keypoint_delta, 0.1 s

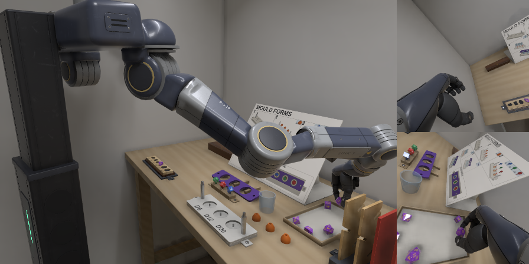R 408 403 735, 0 100 0, -2 0 100, 10, tips 15 29 125, 15 65 125, 7 44 68, -10 40 61, -21 40 55. L -291 17 1290, 1 100 -1, -74 0 -67, 54, tips 15 -12 124, 21 -81 126, 4 -82 125, -13 -82 122, -28 -84 109. Base. Camera 469, 0 26 97, 100 1 0

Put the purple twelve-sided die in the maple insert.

R464475525498499509500499489t501509498i501491498m500500498r500500498l500500498 L499500500497500496504500502t500500500i500500500m500499500r500500500
